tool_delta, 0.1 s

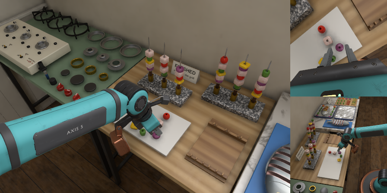R -1 669 472, 31 93 18, 51 0 -86, 40. Camera 737, -4 73 69, 100 6 0

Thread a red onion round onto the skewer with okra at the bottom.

R496500509500500500499
